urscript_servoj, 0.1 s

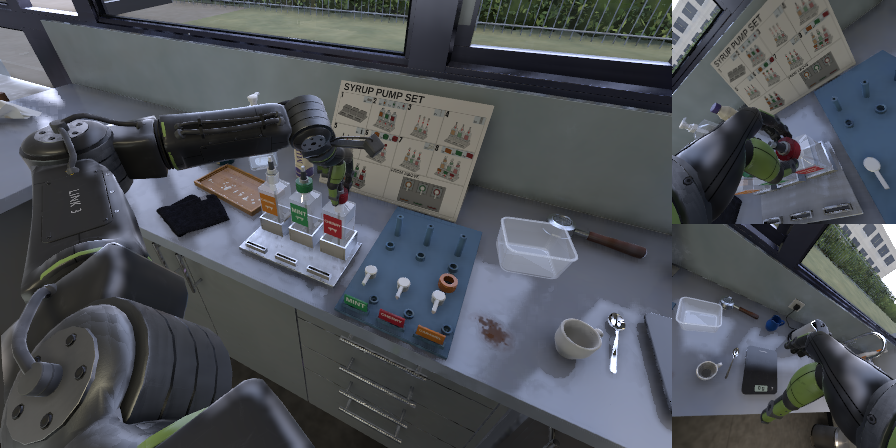R joints 98 23 -62 80 -119 99 -132, 585 -108 372, 0 0 -100, 100 0 0, 96, tips 15 -12 123, 21 106 124, 4 106 125, -13 107 122, -28 104 102. L joints 116 86 -116 108 62 -67 56, 461 484 171, -1 1 -100, -88 -47 0, 28, tips 18 -24 124, 25 -68 126, 6 -67 125, -11 -43 56, -22 -42 51. Torso joints 450. Base. Head 48 41. Camera 80 65 577, 50 56 -66, 74 -67 0
servoj([1.7189, 0.4029, -1.0822, 1.3897, -2.0744, 1.7359, -2.3115]) # right
rq_move(0) # right
set_thumb([0.015, -0.012, 0.123]) # right
set_index([0.021, 0.106, 0.124]) # right
set_middle([0.004, 0.106, 0.125]) # right
set_ring([-0.013, 0.107, 0.122]) # right
set_little([-0.028, 0.104, 0.102]) # right
servoj([2.0258, 1.4975, -2.0201, 1.8832, 1.0740, -1.1722, 0.9728]) # left
rq_move(180) # left
set_thumb([0.018, -0.024, 0.124]) # left
set_index([0.025, -0.068, 0.126]) # left
set_middle([0.006, -0.067, 0.125]) # left
set_ring([-0.011, -0.043, 0.056]) # left
set_little([-0.022, -0.042, 0.051]) # left
set_torso([0.450])
set_base([0.000, 0.000, 0.0000])
set_head([0.8398, 0.7123])

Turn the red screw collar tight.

servoj([2.0254, 1.5050, -2.0172, 1.8801, 1.0888, -1.1556, 0.9326]) # left
rq_move(220) # left
set_thumb([0.012, -0.057, 0.112]) # left
set_index([0.022, -0.049, 0.120]) # left
set_middle([0.006, -0.053, 0.119]) # left
set_little([-0.021, -0.041, 0.051]) # left
set_base([0.000, 0.000, -0.0002])
